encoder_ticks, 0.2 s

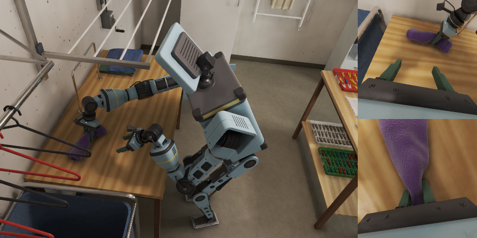R joints 99 4 -44 34 53 -81 -39, 719 -116 800, 15 26 -95, 85 -53 -1, 24. L joints 55 4 -28 127 8 -95 12, 533 61 912, 72 -31 -62, -41 -91 -2, 80. Torso joints 368. Base. Camera 497 1026 1994, -18 -70 -69, -98 19 6
3173,2091,1548,2433,2653,1131,1606,24,2668,2094,1726,3489,2138,973,2186,80,368,0,0,2048

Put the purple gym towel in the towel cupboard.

3177,2101,1551,2466,2653,1105,1623,20,2668,2094,1726,3490,2137,972,2186,80,368,0,0,2048
